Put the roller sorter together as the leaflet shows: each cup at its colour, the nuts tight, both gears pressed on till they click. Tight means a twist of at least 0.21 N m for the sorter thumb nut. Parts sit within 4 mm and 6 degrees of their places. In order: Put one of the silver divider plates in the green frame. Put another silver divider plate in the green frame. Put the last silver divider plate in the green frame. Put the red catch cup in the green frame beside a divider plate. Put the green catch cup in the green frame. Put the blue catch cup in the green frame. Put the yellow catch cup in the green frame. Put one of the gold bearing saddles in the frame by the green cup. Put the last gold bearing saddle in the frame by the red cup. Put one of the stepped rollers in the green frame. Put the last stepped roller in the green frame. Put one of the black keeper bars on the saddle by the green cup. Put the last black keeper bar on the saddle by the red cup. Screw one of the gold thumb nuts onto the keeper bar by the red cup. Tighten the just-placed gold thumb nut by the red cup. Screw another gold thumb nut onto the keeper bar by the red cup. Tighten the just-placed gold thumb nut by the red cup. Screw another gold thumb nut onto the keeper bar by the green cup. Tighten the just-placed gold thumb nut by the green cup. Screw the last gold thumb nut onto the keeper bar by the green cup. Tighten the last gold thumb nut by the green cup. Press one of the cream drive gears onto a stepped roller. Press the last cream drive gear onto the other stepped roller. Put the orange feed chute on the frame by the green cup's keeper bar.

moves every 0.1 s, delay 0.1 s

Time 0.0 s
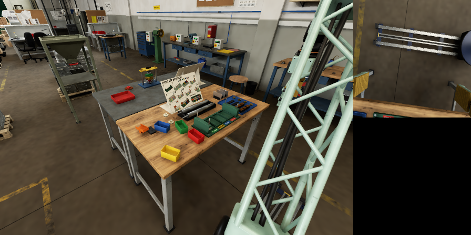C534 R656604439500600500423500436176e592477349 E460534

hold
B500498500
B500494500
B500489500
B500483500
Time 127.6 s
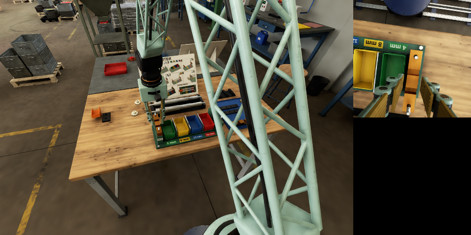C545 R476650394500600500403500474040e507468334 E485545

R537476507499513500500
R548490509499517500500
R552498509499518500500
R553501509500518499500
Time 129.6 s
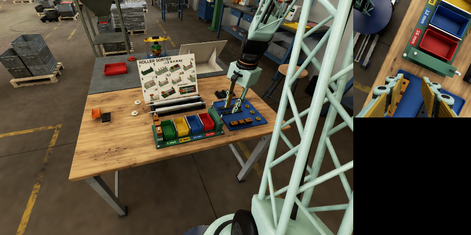C545 R585645413498600499451500587043e572469344 E485545

R542533508501515498500
R537534506501513497500
R530532505501511497500
R518526503501507498500
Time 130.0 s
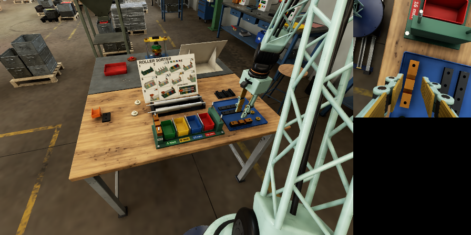C545 R602659416498600499471500596043e583479353 E485545

R508520502501502498500
R502511500
hold
hold
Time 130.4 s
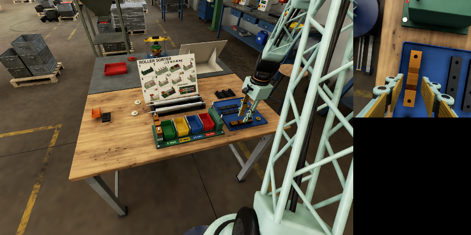C545 R605666416499600500474500597043e585482357 E485545

hold
R500508500
R499516500500501500500
R499521501
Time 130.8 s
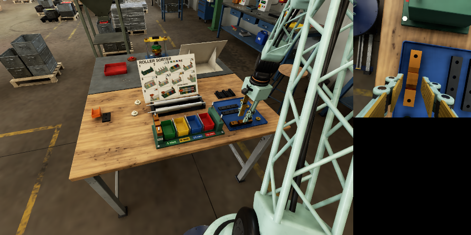C545 R605667417500600500474500597043e585483358 E485545

R500521500
R500518500
R500514500
R500507500
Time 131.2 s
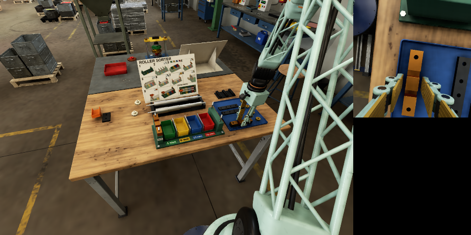C545 R605677417500600500475500597043e587489364 E485545

hold
hold
R500500500500500500475
R500500500
hold
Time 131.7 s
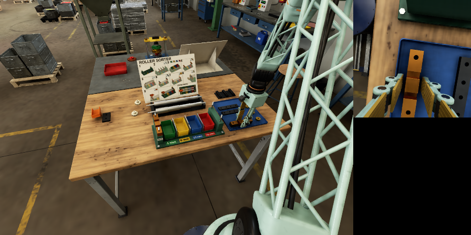C545 R605678417500600500475500597043e587489364 E485545

hold
hold
hold
hold
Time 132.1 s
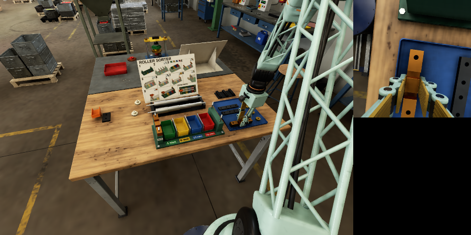C545 R605678417500600500475500597027e587489364 E485545

hold
R499491500
R498480500500499500500
R493466500500493500500
R488456500500486500500
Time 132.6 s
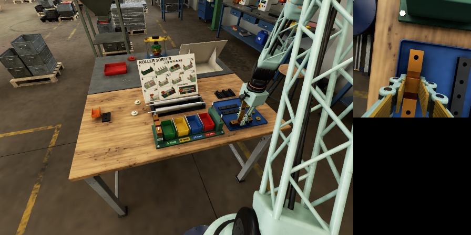C545 R604673416500600500473500596027e585484359 E485545

R482452500500481500500
R478453501500478500500
R475456501499476500500
R474458500499475500500
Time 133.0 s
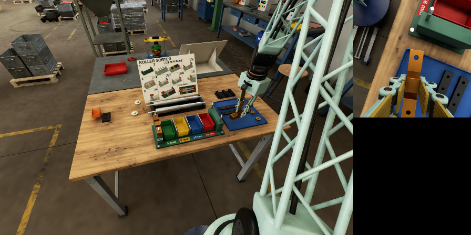C545 R597656417500600501449499586027e578475350 E485545

R472465500499474501500
R471473501500472501500
R472482501500470501500
R473487500499470501500
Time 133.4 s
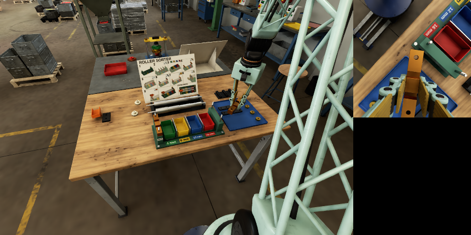C545 R584640417501600500416500554027e567466340 E485545

R474492501500470501500
R472493500500470501500
R471494500500470501500
R472496500500471500500
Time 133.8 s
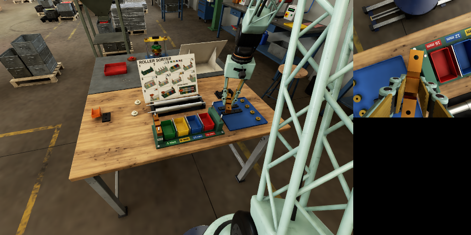C545 R571637417501600500401500510027e560464338 E485545

R477501500500475501500
R482506500500480501500
R489511501500489501500
R495512500
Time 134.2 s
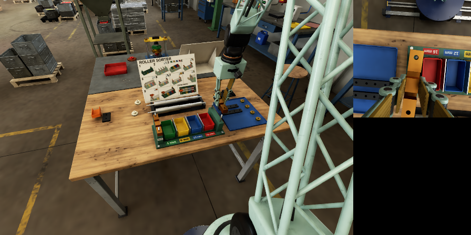C545 R562639417501600500403501475027e556465340 E485545

R499506500500500501500
hold
hold
hold
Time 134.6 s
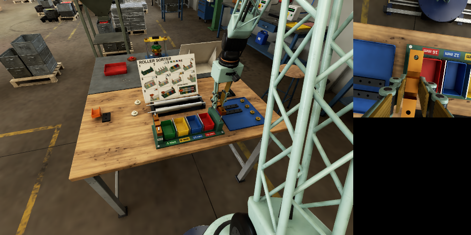C545 R561642417500600500403500474027e556466342 E485545

hold
R501500499
R501503499
R500504500
R500503500
